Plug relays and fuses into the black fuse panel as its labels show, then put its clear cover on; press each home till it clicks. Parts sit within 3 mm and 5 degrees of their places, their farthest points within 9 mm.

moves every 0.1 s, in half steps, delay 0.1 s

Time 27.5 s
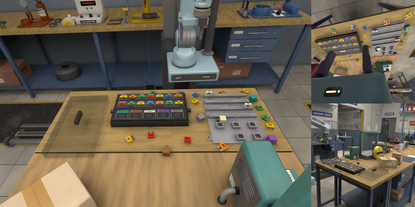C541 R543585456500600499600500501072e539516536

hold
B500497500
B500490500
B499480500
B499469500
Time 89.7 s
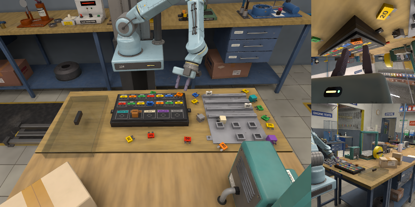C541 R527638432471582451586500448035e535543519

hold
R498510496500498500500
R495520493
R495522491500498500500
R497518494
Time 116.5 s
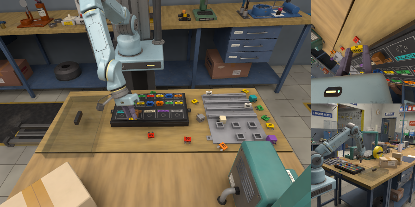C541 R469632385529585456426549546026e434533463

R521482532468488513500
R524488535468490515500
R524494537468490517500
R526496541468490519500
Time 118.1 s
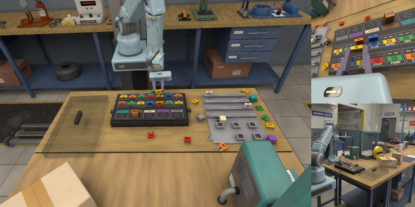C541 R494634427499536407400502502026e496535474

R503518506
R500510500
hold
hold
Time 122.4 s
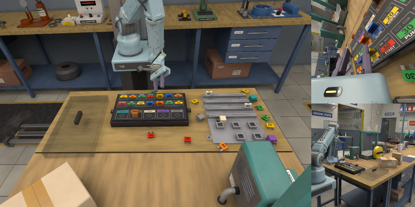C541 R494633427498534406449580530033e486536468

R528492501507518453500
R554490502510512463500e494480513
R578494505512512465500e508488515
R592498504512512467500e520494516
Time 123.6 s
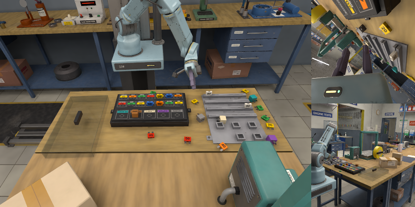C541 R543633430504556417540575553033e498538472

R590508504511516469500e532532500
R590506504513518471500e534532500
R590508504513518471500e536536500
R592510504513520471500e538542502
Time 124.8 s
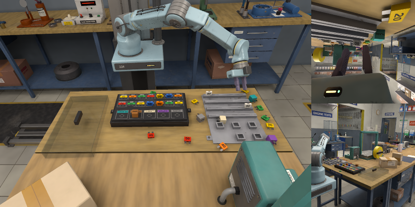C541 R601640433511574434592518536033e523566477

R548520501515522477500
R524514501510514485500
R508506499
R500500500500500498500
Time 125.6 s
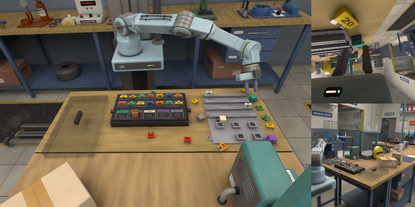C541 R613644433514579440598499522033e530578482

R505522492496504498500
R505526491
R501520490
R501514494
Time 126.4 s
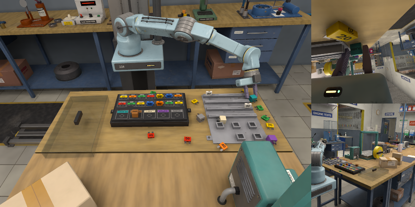C541 R614650431514578439598498520033e532584482

R500500500500500500482
hold
hold
hold
hold
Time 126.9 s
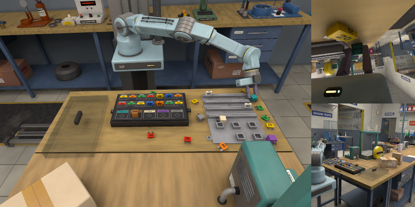C541 R614650431514578439598498520026e532584482

hold
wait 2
R500486500
R498470500500500502500
R488466497493490507500
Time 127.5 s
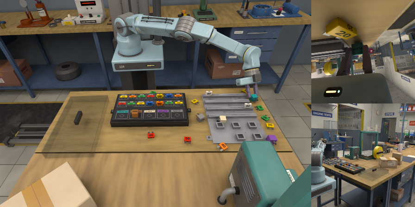C541 R614648431514578439598498520025e532584482

R475470493487480513500
R453478491482476518500e463442470
R437484489480474520500
R431490486482474520500
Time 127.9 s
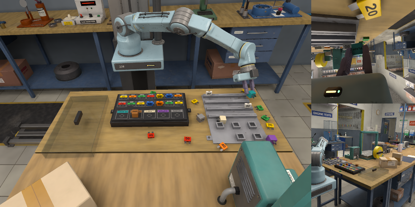C541 R604641429516571432592514536025e524570477

R429490486482476520500
R429490486481476522500
R429490484481476522500
R431490484481478522500
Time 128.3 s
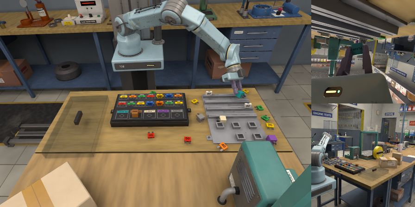C541 R589639426518563425580535549025e515558473

R431490486481480524500
R429490486481480526500e465466490
R431490486481480526500e465472488
R429492484483480526500
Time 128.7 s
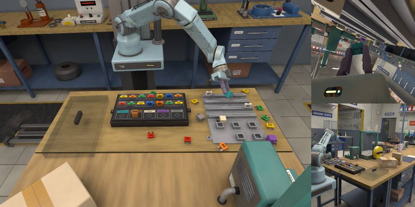C541 R575637423519557420566553553025e510552472

R429490486483482526500
R431490486483482528500
R429492486485482530500
R429492484487484531500e469478492
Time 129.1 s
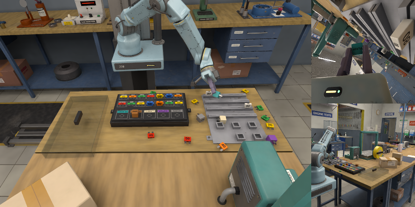C541 R558635420520549415541574553025e501544471

R431492484487484529500
R429492486487484531500
R429492486486484533500
R431492486488484533500
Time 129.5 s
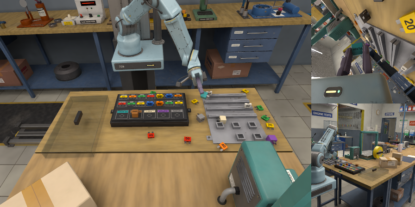C541 R542633416519545413516586548025e495539470

R429492484490484533500e466482496
R429492486491486531500e466482496
R431492486492486531500e470482499
R431492486492486533500e472482501
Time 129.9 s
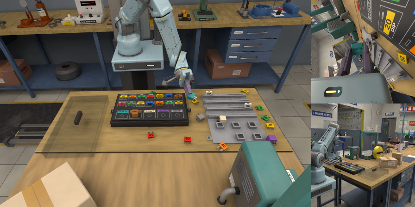C541 R527632413518543412488590542025e488535469

R429494486494488534500e474482501
R429494484494488536500e472482501
R429492486496486536500
R429492486498486534500
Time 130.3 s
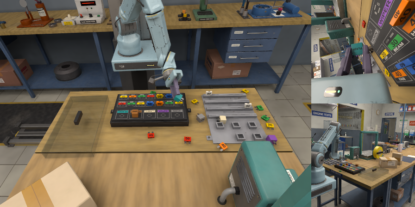C541 R511630410516544412461585535025e482531470

R429492486498486534500
R429494486498486534500
R431494486500488534500
R431494486500488534500
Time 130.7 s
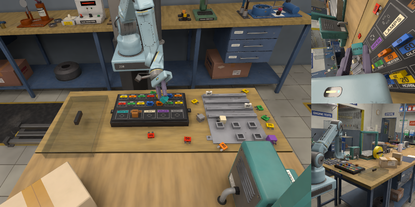C541 R496629407513547413436571529025e476527471

R431494486502486534500e472486503
R429494486502486534500e470486503
R429494484502486534500e473488505
R431494484504486535500e477490506
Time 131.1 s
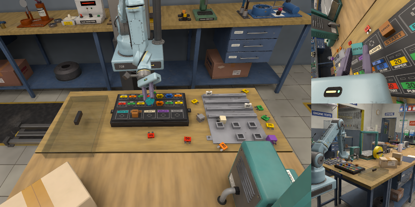C541 R482628404509550414419554523025e472525472

R431494486504486535500e479490504
R431498486506486533500
R429502486506486533500
R431504486506486533500
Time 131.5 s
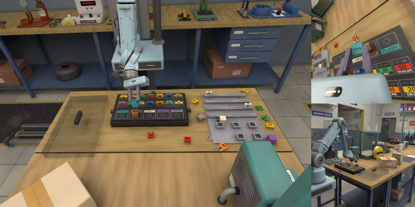C541 R465627400504556417405527513025e466523472

R433508487506484533500
R449528490507484531500
R467546492507486527500
R484538496504492517500e523532476
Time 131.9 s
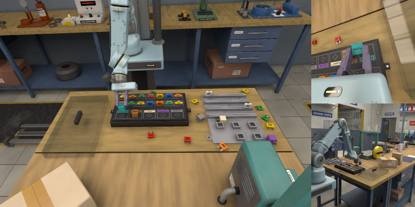C541 R453633398500561420400503503025e466527468

R496516500501498506500e523516491
hold
R500500500
hold
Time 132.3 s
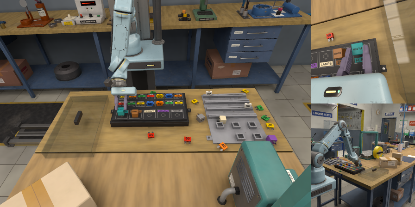C541 R453635398499561421400500502025e468529467

hold
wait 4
R500502500
R500504500
R500508500
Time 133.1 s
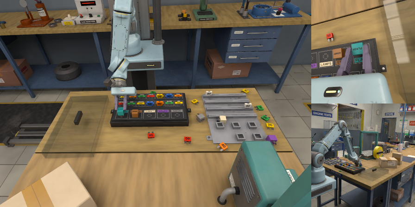C541 R452635398499561421400500502025e468530466

R500510500
R500510500
R500512498
R500512498
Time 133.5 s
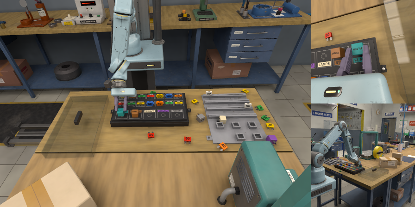C541 R452637398499561421400500502025e469531465

R500514498
R502516498
R502520498
R502522498
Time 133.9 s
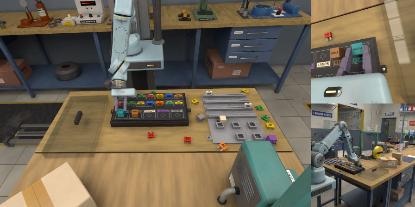C541 R452638398499560420400501502025e469532464

R502524498
R502528496
hold
R502524498
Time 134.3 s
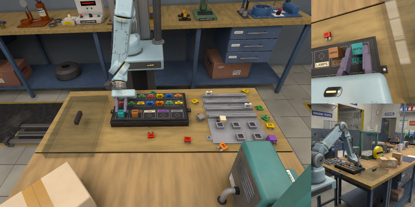C541 R452639398499560420400501502025e469533464

hold
hold
R500514498
R500506498506500501510
R498504498504500502505
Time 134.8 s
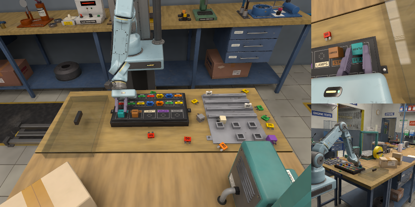C541 R452639398499560420400501502026e469532464

hold
hold
hold
hold
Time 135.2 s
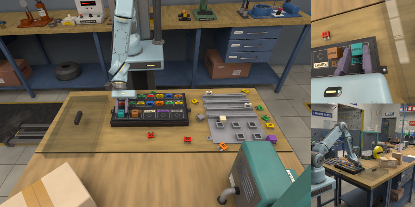C541 R452639398499561421400500502031e469533464

R498480500
R500462500500502498500
R513464506503506488500
R533480512509512477504
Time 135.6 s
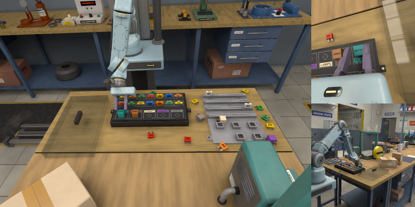C541 R453633398499562421400504504031e468528468

R554488520511516471500
R573492528513518471500
R583496533513518471500
R587498534513520469500e517482524
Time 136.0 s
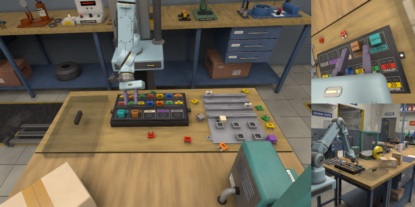C541 R468631404504569427405524518035e471522474

R583498531513520471500
R583500531513520471500
R585500532513520471500
R583500531515520473500
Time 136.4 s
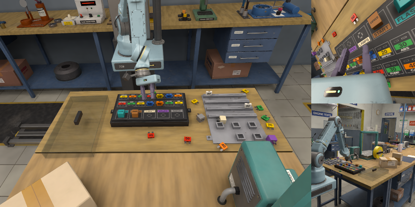C541 R487631411509574434417542536035e476519479

R581502531515520473500
R583502531515522473500
R585502532517522474500
R583502531517522476500
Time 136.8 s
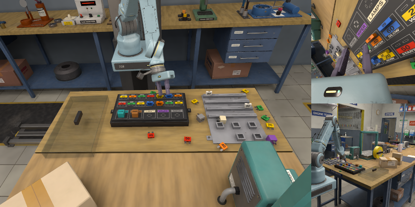C541 R503631418514579440431551551035e481519482

R581504531517524476500
R583506531517524476500
R583516531517522478500e535514508
R583526531517522478500e536522500
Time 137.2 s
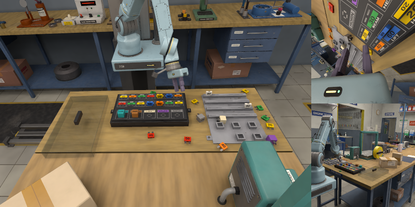C541 R523633425520584449454554571035e492520486

R585530532519524478500e540526498
R579532531518524480500e540528498
R562536525516524480500e526530487
R542538517518528480500e507528473
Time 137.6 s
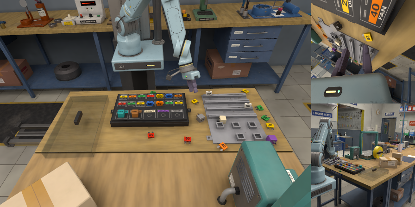C541 R539639432524586456474550583035e498525486

R518522504521552470500e489518469
R504506500525578460500e477506473
R498500500527590457500
R500500500527592457500
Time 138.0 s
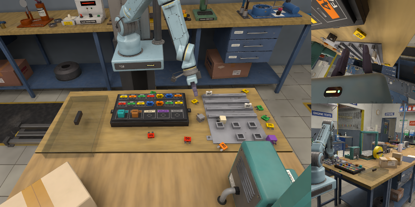C541 R542643433527587459536530588035e496529479

R500500500527592457500
R500502502527586461500
R498512500517554474500
R502520500505518491500
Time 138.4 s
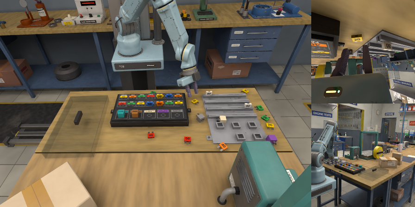C541 R542644433527587459583500555034e490531473

R500516498
hold
hold
hold
hold
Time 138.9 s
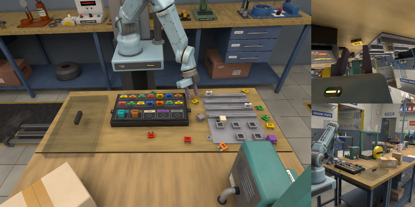C541 R542646433527587459584499554035e489533472

R502512496502500502500e507510495
R505522492504500504500e515518494
R507522493e515518494
R505516494
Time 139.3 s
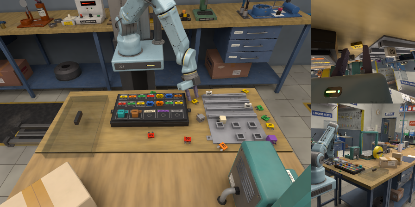C541 R543649432525588460584500554035e491535471

R502514496
R502510496
hold
hold
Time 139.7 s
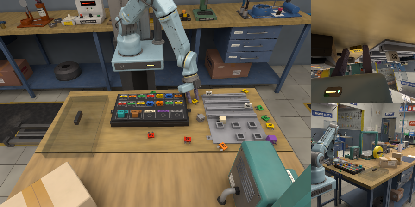C541 R544652431525588460584500554035e492538469

R500500500500500500482
hold
hold
hold
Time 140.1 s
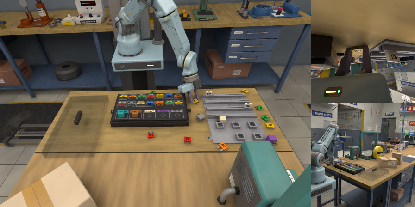C541 R544652431525588460584500554027e492538469

hold
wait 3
R500486500
R498470500498500502500
R492456495489496507500
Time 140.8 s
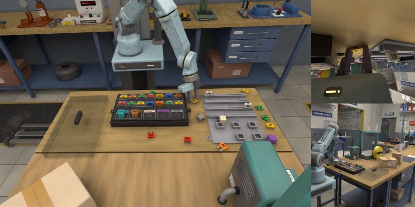C541 R544650431525588460584500554026e493535472

R485452490481492512500
R472458483476490517500
R462470476472490519500
R459478473472488521500
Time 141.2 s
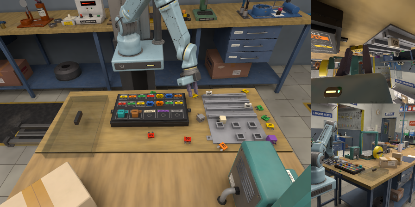C541 R539640428519583448580517558026e493529478

R459480473472490521500
R458484475471490523500
R459488473471490523500e502504498
R459492473471492523500e505508494
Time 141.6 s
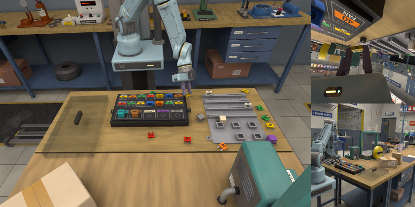C541 R530637422511573432570542557026e493528479

R457494473473492525500e511512495
R459494473473492525500e515514496
R460496475473494525500e517518494
R468502480475494523500
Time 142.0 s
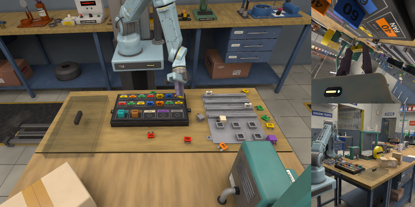C541 R521635416503559419557565550026e495531477

R479506486479492528500
R491506493488476551500
R498502500497458578500
R500498500502450591500
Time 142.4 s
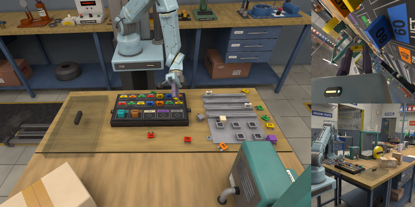C541 R517636414499548412525585546026e502534479

R500500500502448595500e529502525
R500500500502448595500
R498500500502448593500
R500498502504448593500
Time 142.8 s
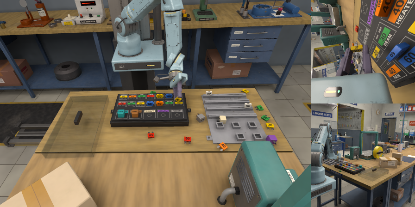C541 R517636414498548412446573541026e509535485

R500500500502450593500e533506528
R500500500502448593500
R500500500502450589500
R500502500502470557500
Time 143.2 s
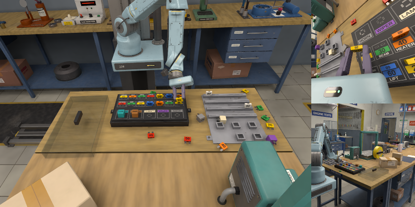C541 R517636414499548413402517511026e517537492

R500506500500490518500e519510512
hold
R500502502500500500500
R500500500
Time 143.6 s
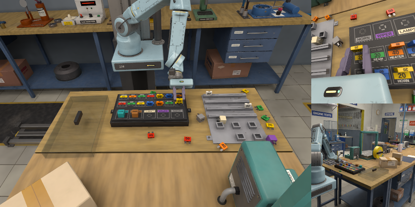C541 R517637414499548412400500502026e520539493

hold
hold
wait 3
R500502502e508506505
R500506502e513510508
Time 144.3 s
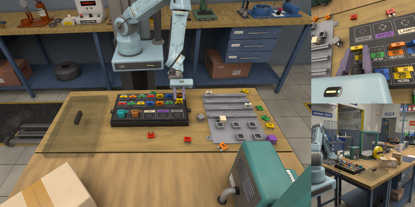C541 R517637414499548413400500502026e520539494

R500510500e515514508
R500510498e513512506
R500510500
R500512500
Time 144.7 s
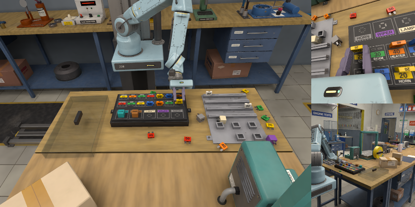C541 R517639414499548412400500502026e523542495

R500512500
R500514498
R500514498
R500518498
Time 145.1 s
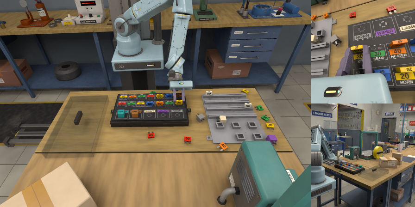C541 R517640414499548412400501502026e523543494

R500520498
R500518498
R500514498
hold
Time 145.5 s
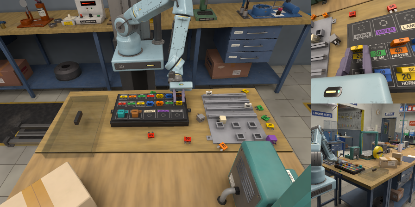C541 R517641414499547412400501502026e524544494

hold
R500510498
R500504498504500502510
R500504498504500502503
R500502498
R500500500
